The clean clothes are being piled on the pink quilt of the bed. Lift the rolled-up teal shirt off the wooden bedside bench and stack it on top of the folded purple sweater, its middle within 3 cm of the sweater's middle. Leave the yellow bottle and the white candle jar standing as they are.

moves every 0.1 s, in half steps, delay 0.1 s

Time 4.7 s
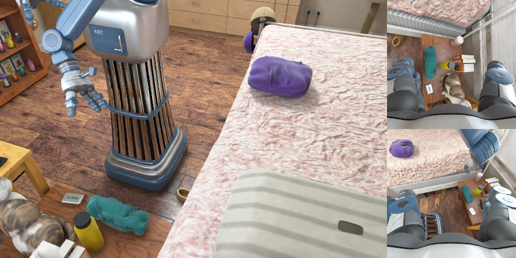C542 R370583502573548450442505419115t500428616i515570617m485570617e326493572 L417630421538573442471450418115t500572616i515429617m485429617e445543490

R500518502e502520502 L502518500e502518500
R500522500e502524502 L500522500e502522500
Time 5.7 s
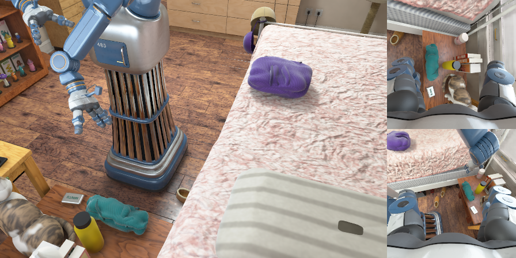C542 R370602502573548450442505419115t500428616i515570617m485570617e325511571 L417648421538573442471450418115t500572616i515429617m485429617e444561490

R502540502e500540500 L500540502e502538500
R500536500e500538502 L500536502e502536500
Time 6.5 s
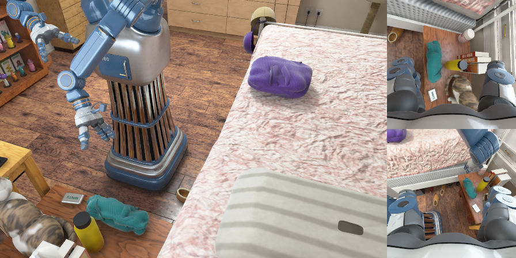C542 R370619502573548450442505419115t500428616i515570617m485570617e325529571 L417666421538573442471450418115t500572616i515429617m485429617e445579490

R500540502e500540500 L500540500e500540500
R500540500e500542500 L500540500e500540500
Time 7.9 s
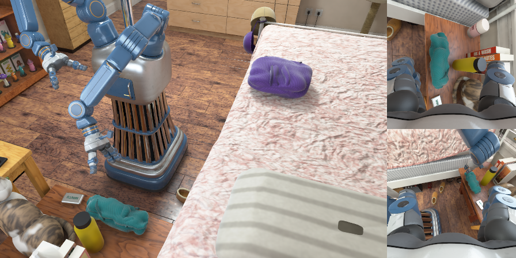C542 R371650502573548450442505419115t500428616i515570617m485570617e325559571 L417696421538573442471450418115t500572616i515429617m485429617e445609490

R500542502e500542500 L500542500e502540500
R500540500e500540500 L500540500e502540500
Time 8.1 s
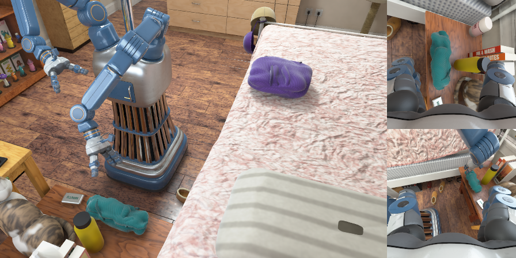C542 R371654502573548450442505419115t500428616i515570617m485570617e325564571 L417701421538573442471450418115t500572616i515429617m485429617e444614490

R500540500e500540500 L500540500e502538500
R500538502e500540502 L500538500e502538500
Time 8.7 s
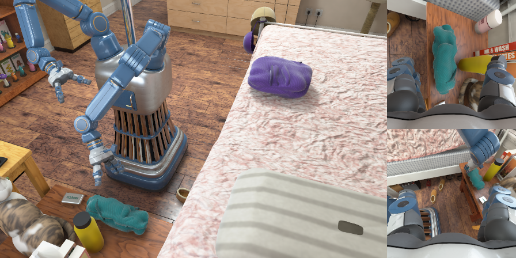C542 R371668502573548450442505419115t500428616i515570617m485570617e325577571 L417714421538573442471450418115t500572616i515429617m485429617e445627490

R500538502e500540500 L500540500e500538500
R500538500e500538500 L500538500e500538500
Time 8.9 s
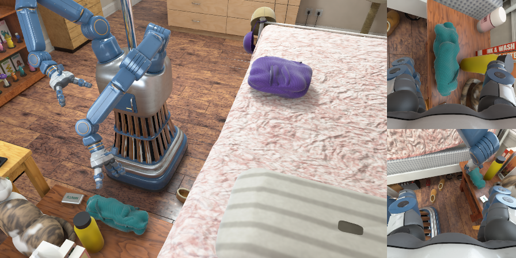C542 R370672502573548451442505419115t500428616i515570617m485570617e325581572 L417718421538573442471450418115t500572616i515429617m485429617e445631490

R500536500e502536502 L500536500e502536500
R500532502e505534505 L500530500e502532502
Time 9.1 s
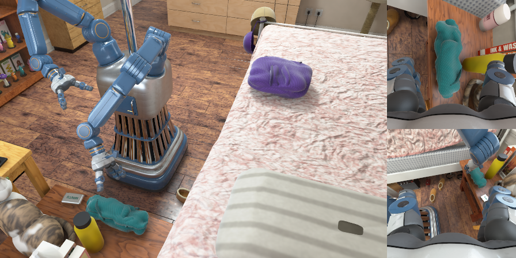C542 R370676502573548450442505419115t500428616i515570617m485570617e325586572 L417723421538573442471450418115t500572616i515429617m485429617e444636490

R500524502e505530507 L500524500e504528501
R500518500e503522505 L500518500e504520499
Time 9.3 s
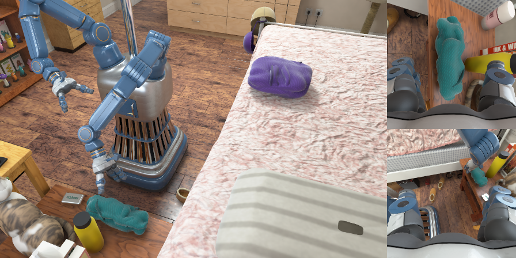C542 R371680502573548451442505419115t500428616i515570617m485570617e325590572 L417727421538573443471450418115t500572616i515429617m485429617e445640490

R500512500e500514500 L502512500
L500506500
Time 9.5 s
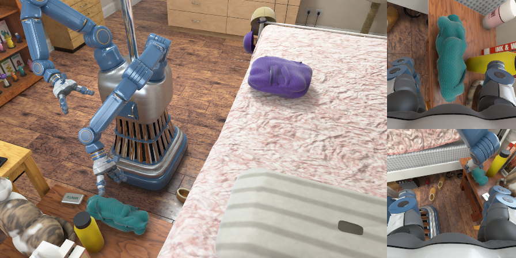C542 R370682502573548450442505419115t500428616i515570617m485570617e326592573 L417728421538573442471450418115t500572616i515429617m485429617e445642490

hold
hold
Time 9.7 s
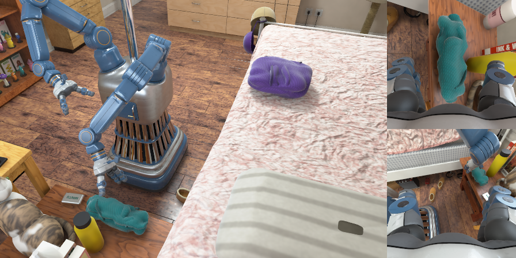C542 R370682502573548450442505419115t500428616i515570617m485570617e326593573 L417729421538572442471450418115t500572616i515429617m485429617e445643490

hold
L504518489
L506538476500500502500
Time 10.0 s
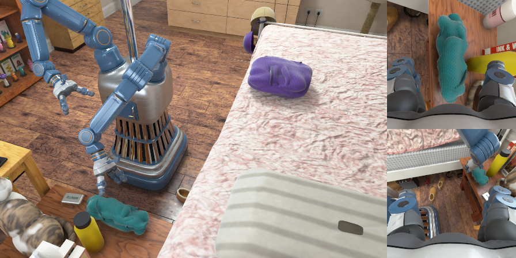C542 R370683502573548450442505419115t500428616i515570617m485570617e326593573 L417729421538573442471450418115t500572616i515429617m485429617e445643490

L509556465
L508564458
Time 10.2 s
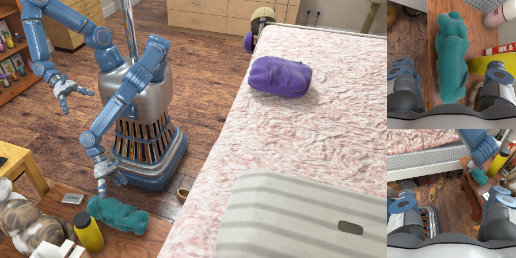C542 R370683502573548450442505419115t500428616i515570617m485570617e326593573 L417733419538573443471450418115t500572616i515429617m485429617e444647490

L508562460498502500500
L507554466
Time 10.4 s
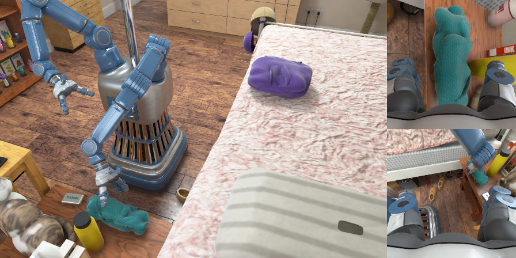C542 R370683502573548450442505419115t500428616i515570617m485570617e326593573 L418740414537573443472450418115t500572616i515429617m485429617e442655490

L505540475
L504530481
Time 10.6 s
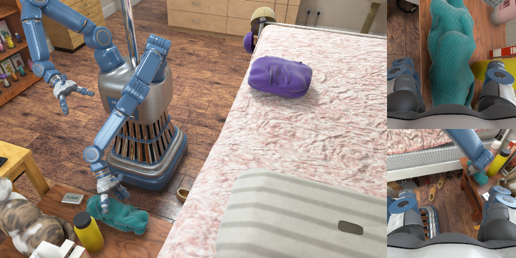C542 R370683502573548450442505419115t500428616i515570617m485570617e326593573 L419746410537573442471450418115t500572616i515429617m485429617e440663491

L503522485
L502516489
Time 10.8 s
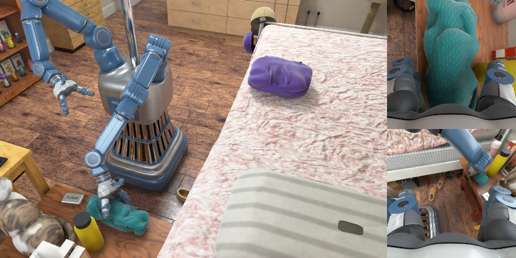C542 R370683502573548450442505419115t500428616i515570617m485570617e326593573 L420750408537573442471450418115t500572616i515429617m485429617e438668492

hold
hold
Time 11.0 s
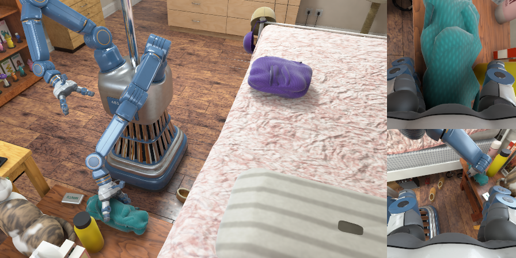C542 R370683502573548450442505419115t500428616i515570617m485570617e326593573 L420751407537573442471450419115t500572615i515429617m485429617e436672493

hold
hold
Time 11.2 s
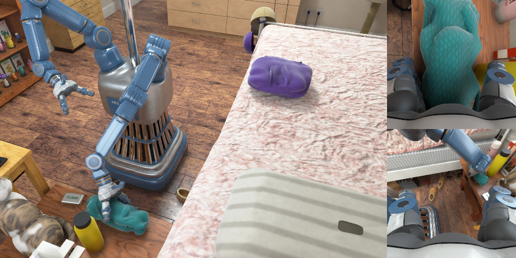C542 R370683502573548450442505419115t500428616i515570617m485570617e326593573 L420752406537573442471450419115t500572615i515429617m485429617e436672493

hold
Li500505500m500505500
hold
Li500505500m500505500
Li500504499m500499500
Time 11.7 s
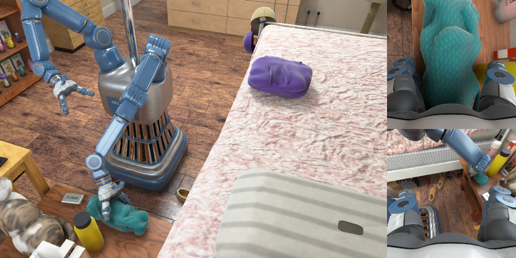C542 R370683502573548450442505419115t500428616i515570617m485570617e326593572 L420752406537573442471450419115t500572615i515433618m485432617e436672493

Li500504500m500500501
Li500504500
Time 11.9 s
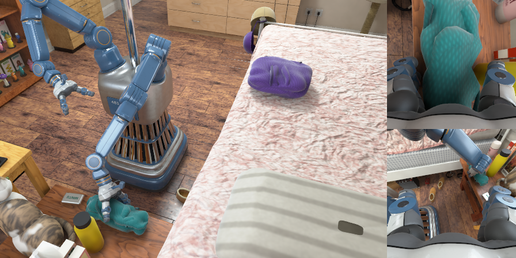C542 R370683502573548450442505419115t500428616i515570617m485570617e326593572 L420752406537573442471450419115t500572615i515437618m485431617e436672493

Li500505500
hold
Li500505500
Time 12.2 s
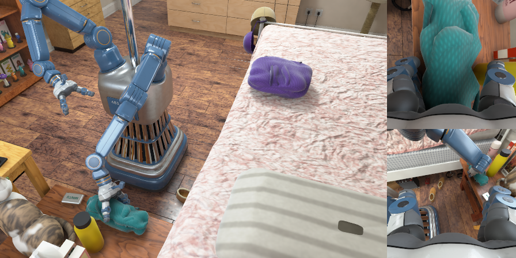C542 R370683502573548450442505419115t500428616i515570617m485570617e326593572 L420752406537573442471450419113t500572616i515441617m485431617e436672493

Li500505500
Lt500499500i500501500
Lt500489504i500507501m500508502
Lt500479507i500515501m500517504
Lt500471507i500522500m500524505
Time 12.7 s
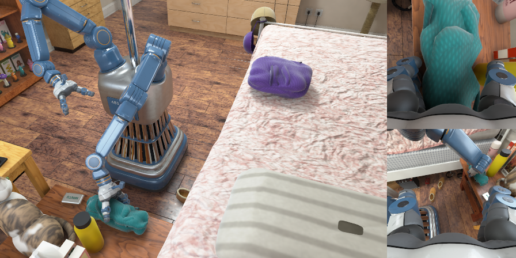C542 R370683502573548450442505419115t500428616i515570617m485570617e326593572 L420752406537573442471450419111t500570616i515443617m485432618e436672493

Li500522500m500525505
Lt500476504i500523499m499526504
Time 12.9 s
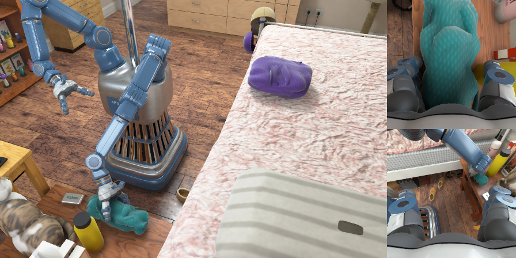C542 R370683502573548450442505419115t500428616i515570617m485570617e326593572 L420751407537573442471450419105t500565618i515443618m485432618e436672493

Li500524499m499526504
Lm499527504
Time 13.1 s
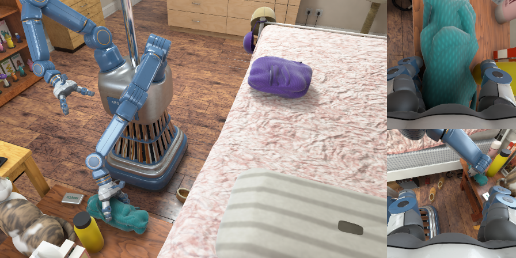C542 R370683502573548450442505419115t500428616i515570617m485570617e326593572 L420751407537573442471449419099t500561620i515445618m486433618e437671493

Lt500482501m499528503
hold
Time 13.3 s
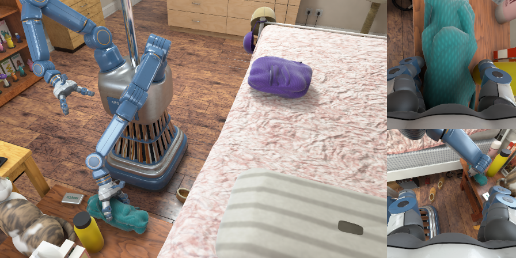C542 R370683502573548450442505419115t500428616i515570617m485570617e326593572 L420751407537573442471450419095t500558621i515447618m486433618e437671493

Li501520498m498529503
Lt500484500m498530502
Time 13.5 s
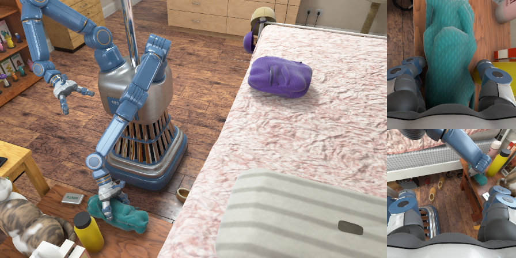C542 R370683502573548450442505419115t500428616i515570617m485570617e326593572 L420751407537573442471450418091t500555621i514449619m486434618e437671493

hold
L499496496t500485499i502518497m498532501
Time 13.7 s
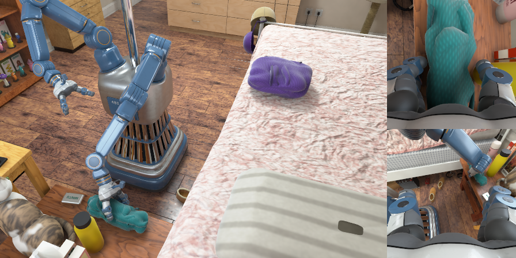C542 R370683502573548450442505419115t500428616i515570617m485570617e326593572 L420751407537573442471450418088t500554620i514451619m485434618e437671493

L500484498
L500466502t500486498i502518497m498533500
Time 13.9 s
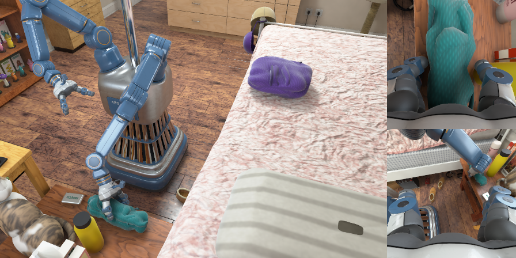C542 R370683502573548450442505419115t500428616i515570617m485570617e326593572 L420751407537573443471450418085t500551620i514453618m485435618e437671493

L504450509t500484497i501523495m501515498
L507432515t500482496i502522495m501513498
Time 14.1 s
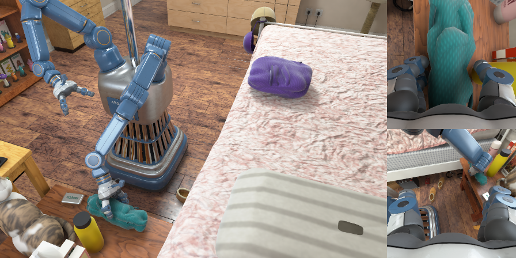C542 R370683502573548451442505419115t500428616i515570617m485570617e326593572 L420749407537573442471450418075t500550619i515455618m484449620e439667492

L510418520t500481495i502522494m501514497
L514406522t500480494i501523493m500515497
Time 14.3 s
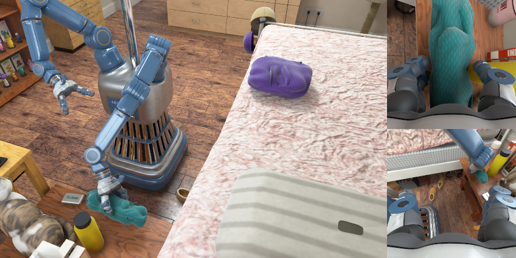C542 R370683502573548451442505419115t500428616i515570617m485570617e326593572 L421742409537573442471450419071t500548618i515457618m485451619e442659490

L519396525497498496500t500479493i501525492m499518496
L522392526493498495500t500477493i501527492m499520496
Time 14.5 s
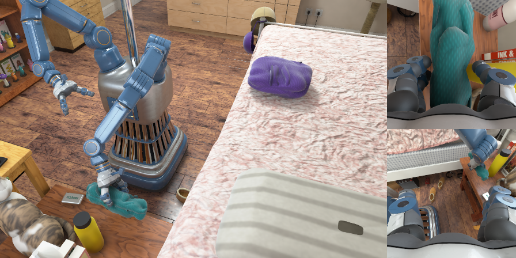C542 R370683502573548451442505419115t500428616i515570617m485570617e326593572 L422732411537573442471449419067t500546617i515459617m486453618e446649489

L524392526491498494500t500477493i501527492m499520496
L528394527491498494500
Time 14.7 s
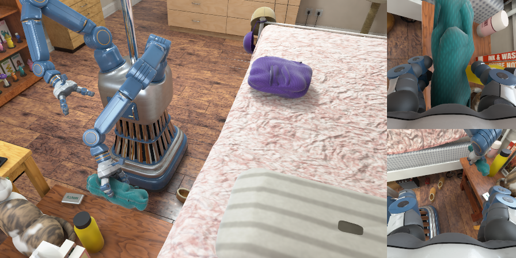C542 R370683502573548451442505419115t500428616i515570617m485570617e326593572 L425721414538570440471448420063t500544616i515461617m486455618e450638490

L532396528490498492500
L534396530488498492500
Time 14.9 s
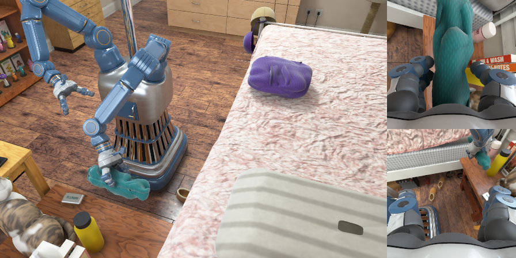C542 R370683502573548451442505419115t500428616i515570617m485570617e326593572 L428710417540567438470446422059t500543615i515463617m486458618e453628492

L538398529488496492500
L543400530490496492500
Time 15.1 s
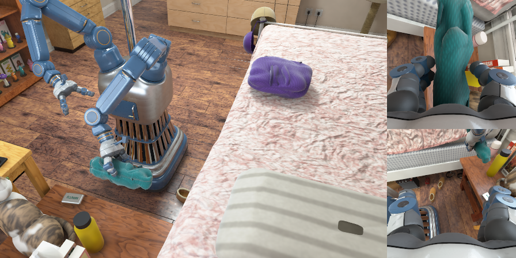C542 R370683502573548451442505419115t500428616i515570617m485570617e326593572 L431699420542563435469443424057t500542615i515465617m486459618e457619496

L545402532491496494500i502522492m498514497
L549404533493494495500
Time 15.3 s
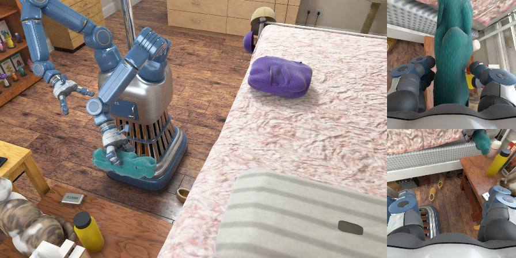C542 R370683502573548451442505419115t500428616i515570617m485570617e326593572 L436688423545559433468441426057t500541615i515465617m486459618e460611500

L552408535495494497500
L554410536498494498500
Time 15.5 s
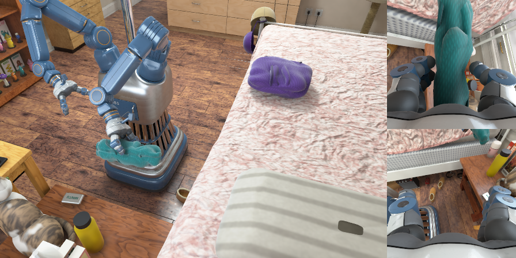C542 R370683502573548451442505419115t500428616i515570617m485570617e326593572 L441678427547557433468439427056t500541615i515465618m486459617e464603505

L558412535500492498500
L560414537500490500500
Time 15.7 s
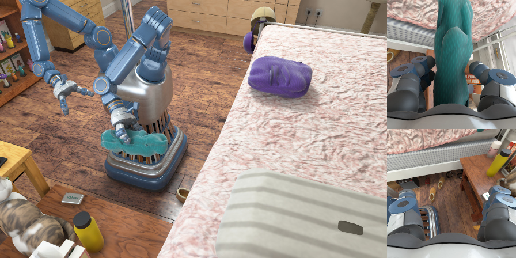C542 R370683502573548451442505419115t500428616i515570617m485570617e326593572 L447669431549556433469439427056t500541615i515465618m486459618e468596512

L563418538500490500500
L565420540500490500500t500481494i503522491
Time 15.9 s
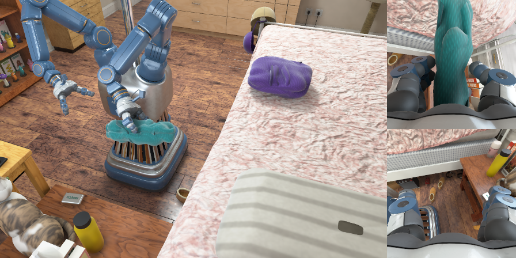C542 R370683502573548451442505419115t500428616i515570617m485570617e326593572 L453659435551556435472439426056t500541615i515465618m486459618e472590519

L569424539500488500500
L571428541500486500500
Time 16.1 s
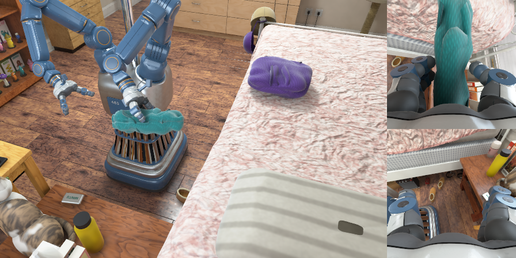C542 R370683502573548451442505419115t500428616i515570617m485570617e326593572 L460651439554556436474439425056t500541615i515465618m486459618e475585527

L574430542502486498500
L576432542500484498500
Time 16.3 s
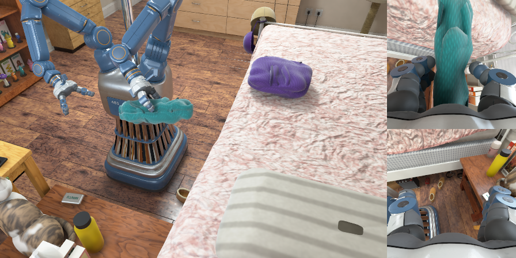C542 R370683502573548451442505419115t500428616i515570617m485570617e326593572 L468643443557556439478439424056t500541615i515465618m486459617e478581535

L578436544500484500500
L580440545500482500500
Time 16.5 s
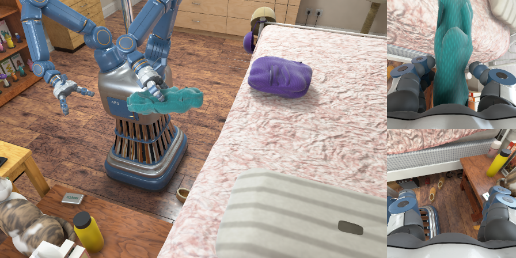C542 R370683502573548451442505419115t500428616i515570617m485570617e326593572 L476636448560555442482439423056t500541615i515465618m486459617e480578542

L582444545500480500500
L584448544500480500500m497513497
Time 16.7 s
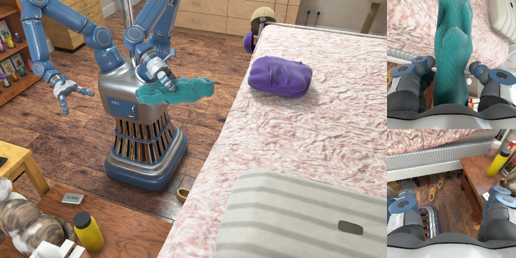C542 R371683502573548451442505419115t500428616i515570617m485570617e326593572 L485629453564556447487439422056t500541615i515465618m486459618e481576550

L587450546500478500500
L587454548500476500500
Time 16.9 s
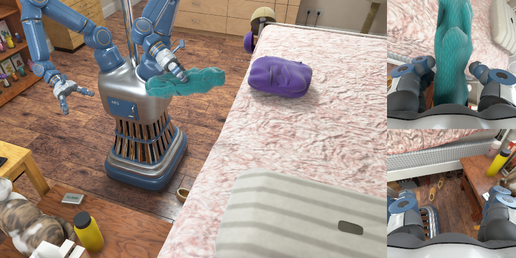C542 R370683502573548451442505419115t500428616i515570617m485570617e326593572 L494624458567556452494439421056t500541615i515465618m486459617e482575555

L587458548500476498500
L589462548500476498500i504523490
